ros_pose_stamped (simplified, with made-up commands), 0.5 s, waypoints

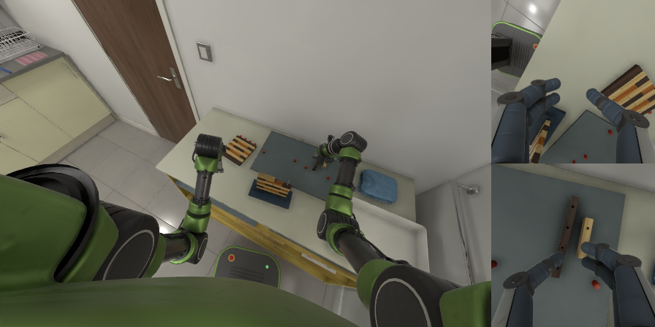R 678 -289 72, 29 -19 -94, -5 -98 19, 22, tips 0 -20 146, 12 19 147, -12 19 147. L 480 220 155, 0 0 -100, 97 26 0, 35, tips 0 27 145, 12 -25 146, -12 -25 147. Base. Camera 103 14 800, 53 11 -84, 21 -98 0
right_pose: {position: {x: 0.6785, y: -0.2895, z: 0.0725}, orientation: {x: 0.984, y: -0.010, z: 0.151, w: 0.097}}
right_gripper: {position: 0.0221}
right_thumb: {thumb_x: 0.0000, thumb_y: -0.0202, thumb_z: 0.1456}
right_index: {index_x: 0.0115, index_y: 0.0193, index_z: 0.1472}
right_middle: {middle_x: -0.0115, middle_y: 0.0187, middle_z: 0.1468}
left_pose: {position: {x: 0.4802, y: 0.2204, z: 0.1555}, orientation: {x: 0.609, y: 0.793, z: -0.001, w: 0.002}}
left_gripper: {position: 0.0353}
left_thumb: {thumb_x: 0.0000, thumb_y: 0.0271, thumb_z: 0.1454}
left_index: {index_x: 0.0115, index_y: -0.0253, index_z: 0.1463}
left_middle: {middle_x: -0.0115, middle_y: -0.0254, middle_z: 0.1465}
base: {forward: 0.0000, left: 0.0000, turn_left: 0.000}

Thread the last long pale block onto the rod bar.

right_pose: {position: {x: 0.6897, y: -0.3200, z: 0.0573}, orientation: {x: 0.975, y: -0.160, z: 0.155, w: 0.025}}
right_gripper: {position: 0.0223}
right_thumb: {thumb_x: 0.0000, thumb_y: -0.0208, thumb_z: 0.1456}
right_index: {index_x: 0.0115, index_y: 0.0194, index_z: 0.1471}
right_middle: {middle_x: -0.0115, middle_y: 0.0188, middle_z: 0.1467}
left_pose: {position: {x: 0.4801, y: 0.2201, z: 0.1555}, orientation: {x: 0.609, y: 0.793, z: -0.001, w: 0.001}}
left_gripper: {position: 0.0352}
left_thumb: {thumb_x: 0.0000, thumb_y: 0.0274, thumb_z: 0.1451}
left_index: {index_x: 0.0115, index_y: -0.0257, index_z: 0.1462}
left_middle: {middle_x: -0.0115, middle_y: -0.0258, middle_z: 0.1463}
base: {forward: -0.0001, left: 0.0000, turn_left: -0.001}
